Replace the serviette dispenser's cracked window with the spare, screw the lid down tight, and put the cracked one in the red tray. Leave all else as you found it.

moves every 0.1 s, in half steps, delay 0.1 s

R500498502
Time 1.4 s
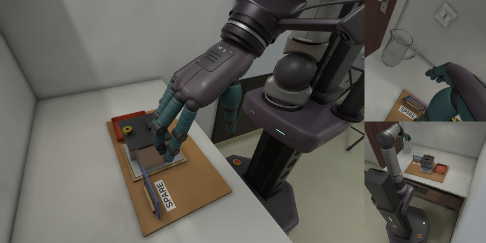C540 R508551300500600500413500450096t515488623i521606624m504606625r487607622l472604602e584475384

Rm500498500
Ri498500500m500481499r500489501l500498501
Ri496500500m500456485r500458494l502476507
Ri495500500m502445462r502437467l506446496
Rm502459456r503450447l507439468
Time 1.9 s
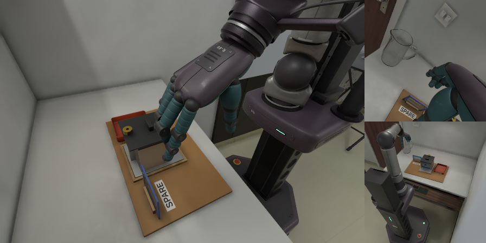C540 R508551300500600500413500450086t515488623i518605624m504572617r487577620l473589608e584475383

Ri498500500m502483469r502477457l505462455
Rl501489465
Rm500499494l500500486
Rt500501500i500499500m500500496r500501495l500501493
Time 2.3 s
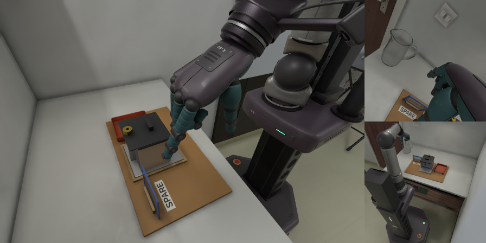C540 R508551300500600500413500450072t515488623i516605624m506544578r490539571l478538564e584475383

R497500510t500512501i500489501m500500497
R491504519t500514501i500488501
R477510542t500515501i500486501
R461516565500502500500t500508501m500500499r500500499
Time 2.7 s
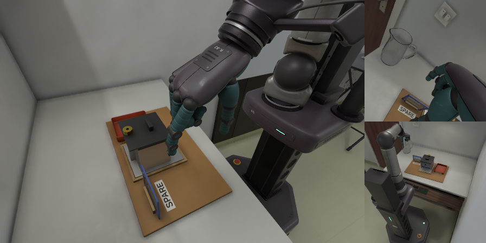C540 R507551302500600500413500450054t515500624i516594625m506544575r490540566l478539559e584475384

R448522587t501523499i501475499m500500497r500500497l501500498
R437528602t500511500i500491500m500500499r500500499l501500500
R432530610498502500500t501523497i501479497m500500497r500500498l500500498
R430530613498504500500t499489500i499513500m500500502r500500502l500500502
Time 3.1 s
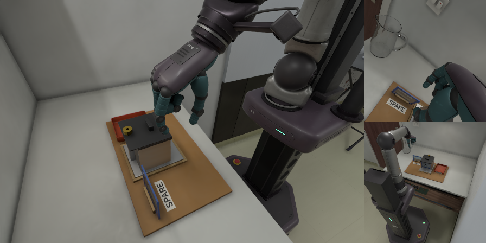C540 R498555316500600500413500451027t516518624i516575625m506544573r490540565l479539558e585475386

R430530613
R430530613500504502500m500500502
R432530610i500505500
R437528604
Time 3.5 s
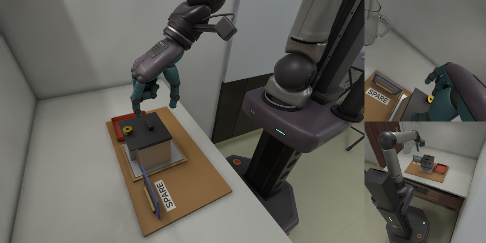C540 R486561335500600499412500453043t515508625i515587625m506544574r490540566l479539560e583475386

R448522585500502500500
R464516562
R479510537
hold
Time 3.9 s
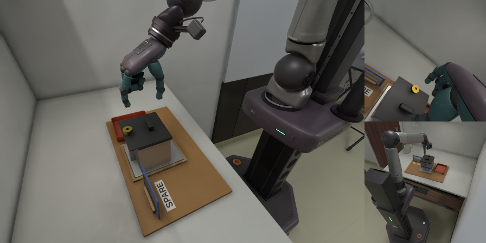C540 R477565349500600499411500454044t515506624i515588626m506544574r490540566l479539560e578476385

hold
hold
R502498502
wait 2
R502496504
hold
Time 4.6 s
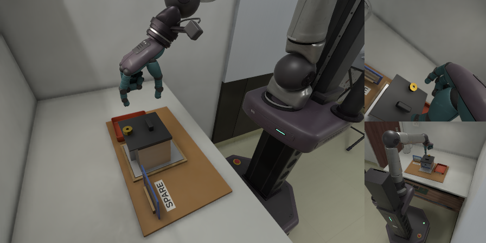C540 R476565350500600500411500454044t515506624i515588626m506544574r490540566l479539560e577476385

hold
hold
R502500500t500502500i500499500
R500502500500504500500t500512500i500488500
R498506498500510500500t500512500
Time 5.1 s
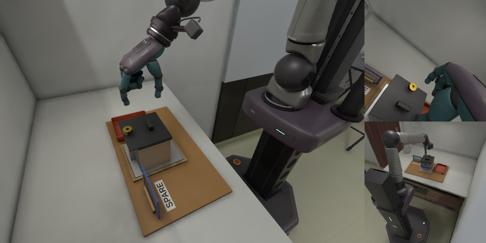C540 R476565351500600500411500454043t515508624i515587626m506544574r490540566l479539560e577476385

R492512497500522500500t501511500i500489500
R488516493502532500500t500503499i500495499r500500499l500500499
R484520493502540500500t502517497i502481496m500500498r500500497l500500498
R481522489500546502500t500502500i500498500m500500501r500500499l501500500
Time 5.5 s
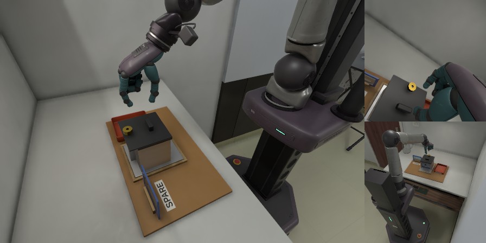C540 R475567350501600500406501466024t515520624i515573625m506544574r490540566l478539559e576476383

R481524491500548502500t501508499i501491499m500499500l501500500
R481526489500548502500t499494501i498507501m500500501r500500502l500500501
R481524491500548500500i499505501r500500501
R479524488500550500500
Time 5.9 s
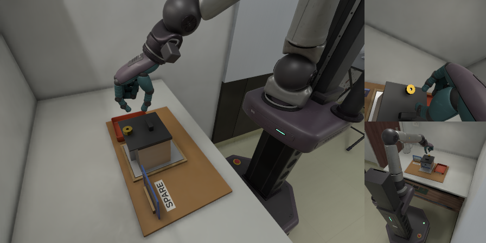C540 R471572348500600500400500493015t515525624i516568625m506543574r490540566l479539559e574478376

R479524490500550500500
R481526491500550502500
R483524491500546502500
R485522491500542502500
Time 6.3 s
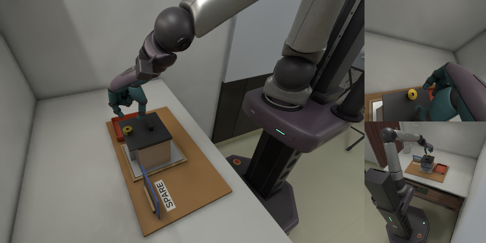C540 R468576346500600500403500523021t515522624i515572626m506544574r490540566l478539560e570481364

R486516493500532500500
R490512497500522500500
R496504500500512500500
R500502502
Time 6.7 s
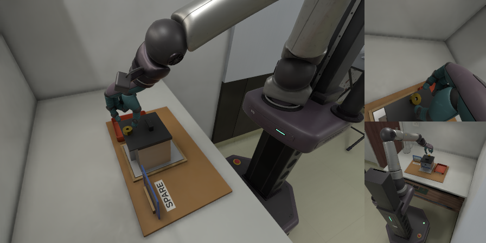C540 R465579344500600500408500540021t515522624i515572626m506544574r490540566l478539560e568485355

R500500502500502500500
hold
hold
R502498502
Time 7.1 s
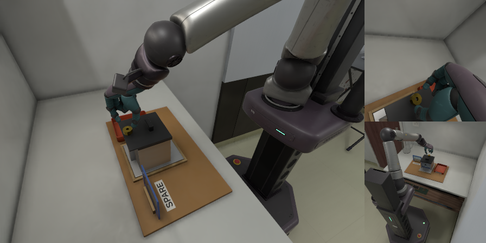C540 R465579344500600500409500542021t515522624i515572626m506544574r490540566l478539560e568486354

R502502502
R502508502
R502518502
R500530502
R500532502
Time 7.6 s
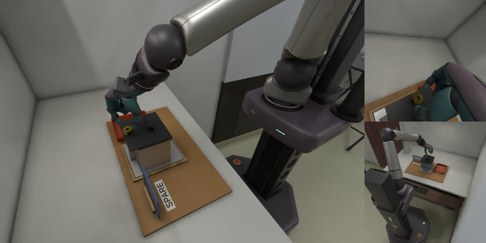C540 R465581344500600500409500542021t515522624i515572626m506544574r490540566l478539560e567486353

R502528502
R502518502
hold
hold
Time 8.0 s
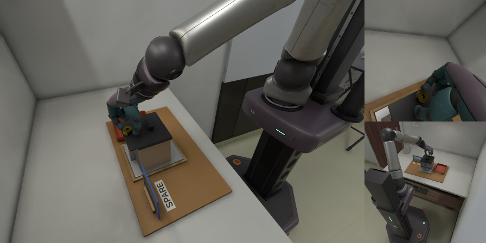C540 R465586344500600500409500542021t515522624i515572626m506544574r490540566l478539560e566488351

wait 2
R500498502500496500500t500505500i500494500
R500498502500492500500
R502498502500488500500i500494499
R502498502500482500500t500504500i500494500
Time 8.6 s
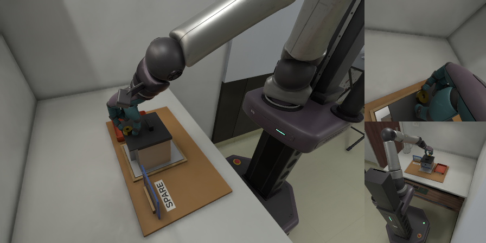C540 R465586344500600501408500540016t515525624i515568626m506544574r490540566l478539560e566488351

R502498502500464500500i500497500
R502500504498444500500t500503500i499500500
R502500502498430500500i500495499
R502500502498424500500t500509498i502486497m500500498r500500498l501500498e471476596
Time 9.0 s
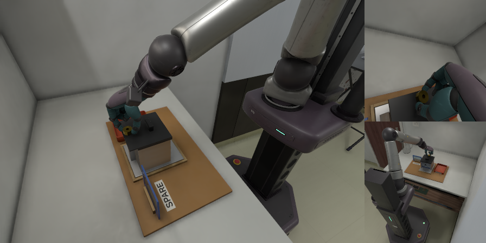C540 R465586344500600501402500522012t515528624i515566626m506544574r490540566l478539560e565485357

R500498502500424500500t501515495i504479493m500500497r500500497
R502498502500424500500t501518494i504478492m500500497r500500497l501501497e463490602
R502498502500424502500t501519494i504478492m500500497r500500497e461498604
R502496502498424502500m500500497r500500497l501500498e459506599
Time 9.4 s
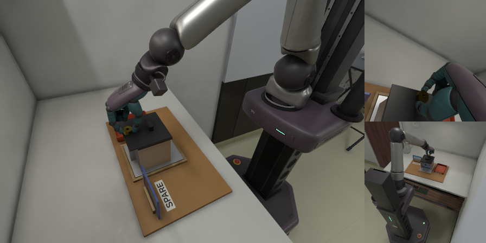C540 R465586345501600501403501478009t516530624i516563625m506544571r490540563l479539557e559482374

R502496502498420500500m500500497r500500497l500500498
R502498500498408500500m500500497r500500497l500500498
R502496500498396500500
R502496500498384500500m500500497r500501497l500501498
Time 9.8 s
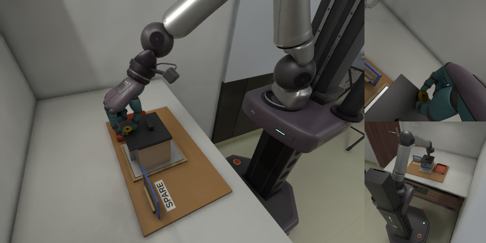C540 R465586345500600501424501435008t515530624i518563626m506544568r490540560l479540555e551484391

R502496500498376500500e415562564
R502496500498372500500t503519494m500500497l500501498
R502496500498372500500
R502496502498370498500i501480493m500501498r500501499l500501498
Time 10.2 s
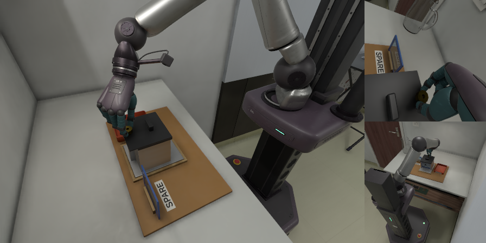C540 R465586344499600501484501401009t515529624i518563626m506544565r490541557l478541552e537494404

R504496502500370498500
R504498502500370498500
R502498502500374500500t501516495i502484494r500501499
R502498502502388500500t500506498i501493498r499500500
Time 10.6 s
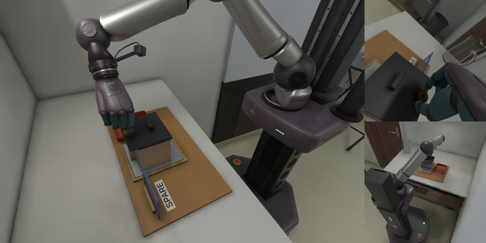C540 R465586344499600499558500418009t517530624i515563626m506545563r490542557l478542551e522509403

R502496502502406500500t500499500i501501500r500499500
R502496500502438498500t499496500i501502500r500499501
Rt500494500i501504500
Rt499491500i500508499m500499505r500499504l500498504
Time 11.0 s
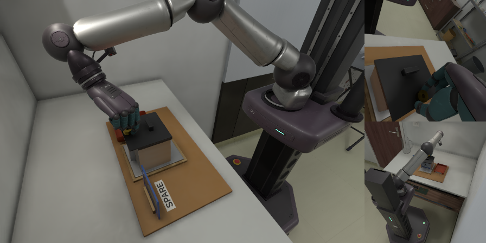C540 R465586344500600499593500464012t517528624i516566626m506545563r490541556l478542551e514519393

Rt499495500i500506499m500498507l500499503
R504500500i499503500m500499509r500499507l501498505
Rt499500500m500500506
Rm500501504r500500504l500500502
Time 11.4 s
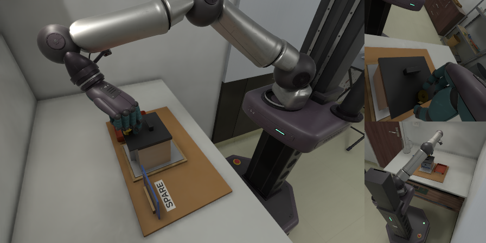C540 R465586345501600500595499468021t516521624i516573625m506543570r490540561l478540554e513520391

R502498502500512502500l500500502
R502498502500538502500r500500502
R502498502500570502500m500500501l500500502
R502498502500600500500l500500502
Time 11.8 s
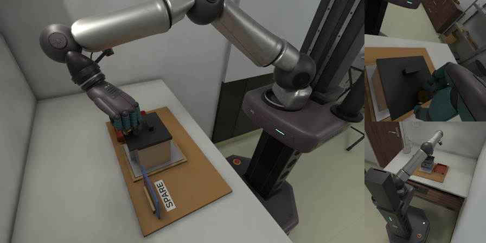C540 R465586344500600500592500461022t515521624i515573626m506544573r490540565l478539557e514518393

R502498500500620500500
R502498500498632500500
R502498500498636500500
R502498502498636500500
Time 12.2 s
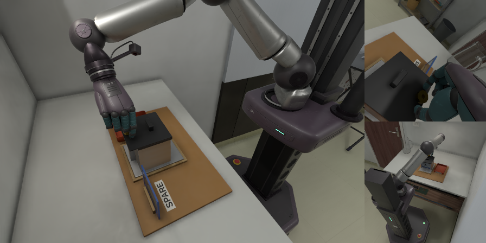C540 R465586344500600501550501414022t515521624i515573626m506544574r490540566l478539559e523507403

R502500502500636500500
R502500502500636502500
R502500502500630502500
R504498502500616502500
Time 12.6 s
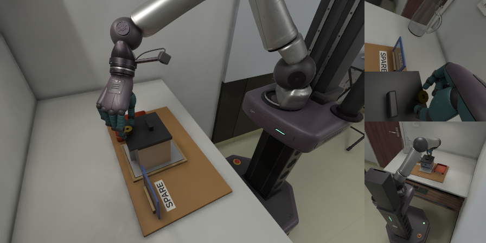C540 R465586344501600501472501404022t515521624i515573626m506544574r490540566l478539559e539492404

R502498502500602502500
R502496502500592502500
R502496500500584502500
R502496500502580502500e552488393
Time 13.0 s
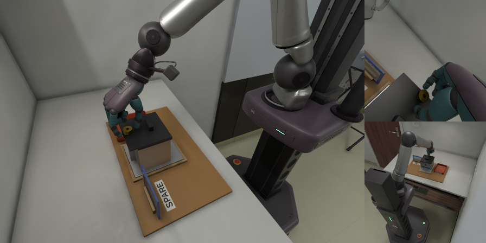C540 R465587345501600500420501440022t515521624i515573626m506544574r490540566l478539559e552483390

R502496500502576502500
R500496500502576502500e544506393
R500496500502578502500
R500496500502582502500
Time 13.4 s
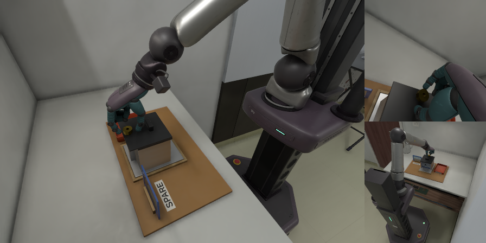C540 R466587345501600500402501483022t515521624i515573626m506544574r490540566l478539559e560482372

R500496500502592502500e533538376
R500494500504608502500
R498496502504624502500
R500496500504632502500
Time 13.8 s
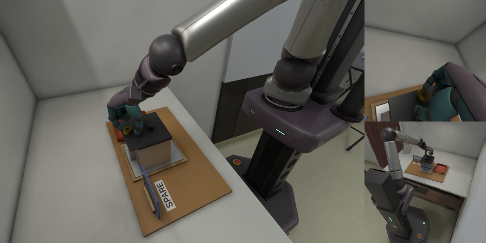C540 R466586345501600499407501536022t515521624i515573626m506544574r490540566l478539559e566488352

R500496500502636500500
R502498498502636500500
R502500500502636498500
R504502500502636498500
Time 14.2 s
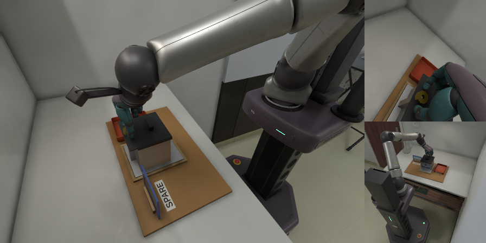C540 R465586345499600499460500592022t515521624i515572626m506544574r490540566l478539559e561502334

R504500500500626498500t500504500i500494500
R504500500500608496500
R504498500500576496500t500504500i500494499
Rt499504500i500494499
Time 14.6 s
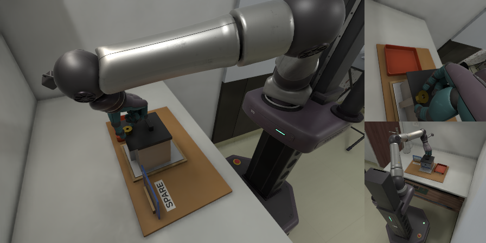C540 R465586345499600500533500594017t515524624i515568626m506544574r490540566l478539559e545517330

R502500502498498498500i500495500
R502500502498460500500t500503500
R502498502498424500500t501500500i500499500
R502498500500396500500t501505499i501495498m500500499r500500499
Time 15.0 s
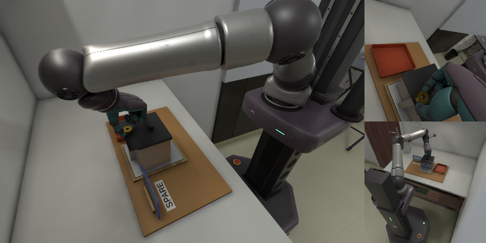C540 R465586345500600500542500591012t515527624i515564626m506544574r490540566l478539559e542518331

R502498502502378500500t500510497i502490496m500500497r500500497l501500498
R502498502502368500500t500513497i502487496
R502498500502364500500m500500497r500500497l501501497
R502498500500364500500t500512497m500500497r500500497
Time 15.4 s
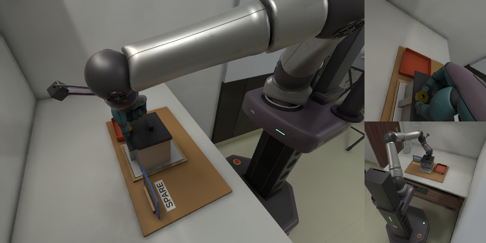C540 R465586345501600500477500597009t516529624i515563625m506544572r490540564l479540558e558506331

R502498500500364502500i502487496m500500497r500500497l500500498
R502500500500364502500m500500497r500500497l500500498
R504500500500372502500m500500497r500500497l500500498
R504498500500390502500
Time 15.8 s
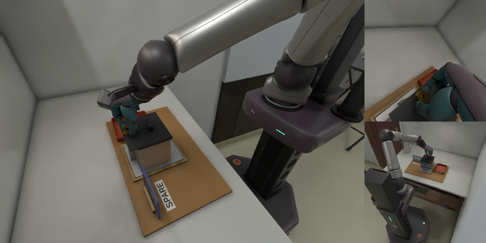C540 R465586345501600500414501551009t516530624i515563625m507544568r490540561l479540555e566491346

R504498500500406502500m500500497r500501498l500501498
R504498500500416500500e466474616
R504498502498420500500e460484611
R504498502498422500500m500501498r499501498l500501498
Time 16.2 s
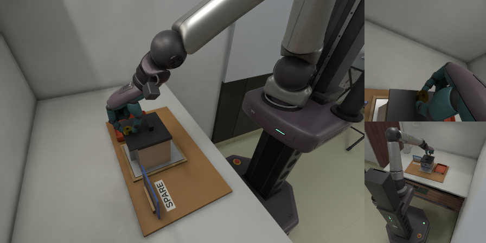C540 R465586345501600501400501493008t516530624i515564625m507544565r491540558l479541553e562483367

R502498502498424500500e457500603
R502498502498420500500e453510595
R502498500498414500500r500502499
R504498500498408500500
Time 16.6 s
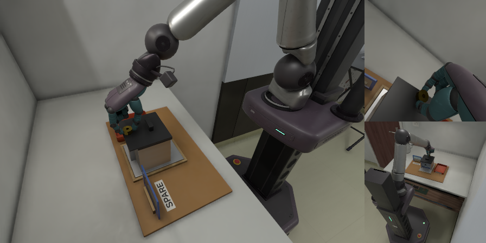C540 R465586345500600501414501450009t516531624i515564625m507545563r490541556l478542551e555482384

R504498500496396500500
R502498500496384500500
R502498502496372500500
R502498502498366500500
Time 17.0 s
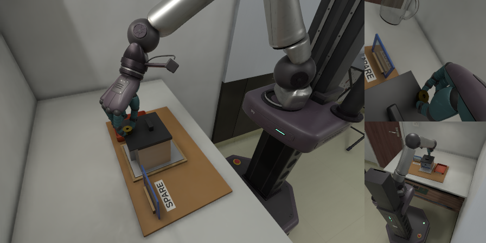C540 R465586344500600501456501410009t515530624i515564625m507545563r490543556l478542551e544488398

R502498502498366498500
R504498502500366498500t503511497
R504498502500366498500
R504498502500366498500i502488496
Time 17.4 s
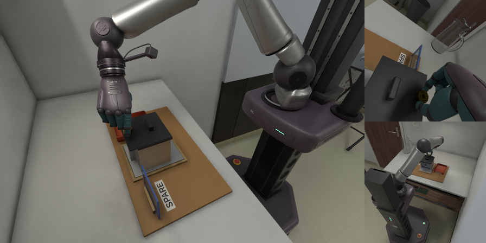C540 R465586344499600500534500406009t515530624i515563625m507545563r490543556l478542551e527502403

R504498504500380498500t500505499i501495499
R504498504500398498500t499500500i500501500
R504498504502430498500t499497500i500503500
R504498502t500495500i500504500
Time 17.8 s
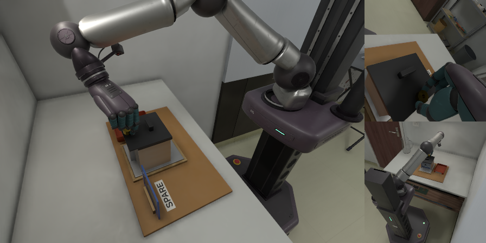C540 R465586344500600499588500453011t516529624i515564625m507545563r490543556l478542551e516516394

Rt500493500i500507500m500499504r500499502l500499501
R502498500500498500500m500498507r500498506l501498505
Rt500497500m500498507r500499504l500498504
Ri500501500m500500506r500498504l501498504
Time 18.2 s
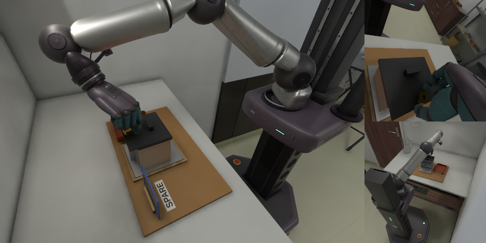C540 R465586345500600500595500468020t515522624i515571625m507544566r490542558l478541552e514518390

Rm499501505r500499505l501498503
hold
R502500500l500500502
Rm500500501r500500502
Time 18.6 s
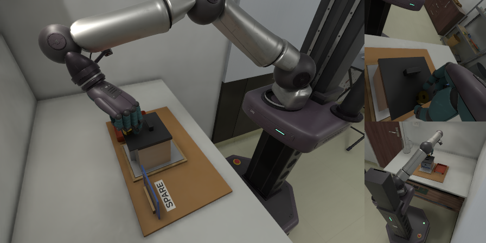C540 R465586345500600500595500468021t515521624i515572625m506543573r490540564l479538557e514518391

Rl500500501
Rl500500501
hold
R502498500
hold
R502498500500508500500
R502498500500532500500
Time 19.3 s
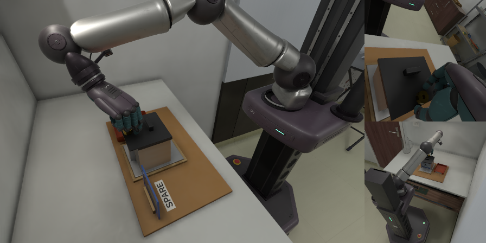C540 R465586344500600500595500467021t515521624i515573625m506543574r490540566l478539559e514518390

R502498502500562502500
R502498502500594502500
R502498502500616500500
R502498500498630500500e577414550
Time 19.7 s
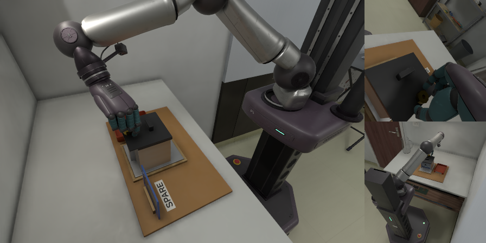C540 R465586344499600500575501434021t515521624i515573625m506543574r490540566l478539559e517513396

R502498500498636500500
R502498500498636500500
R502498502500636500500
R502498502500636502500
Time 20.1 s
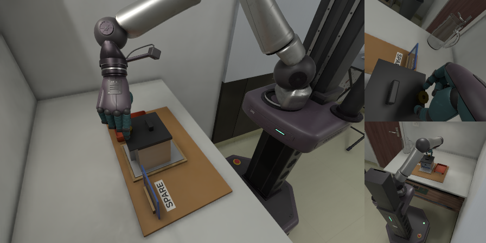C540 R465586344500600500506500400021t515521624i515573625m506543574r490540566l478539559e531499403

R502498502500632502500
R504498502500618502500
R502498500500604502500
R502498500500594502500
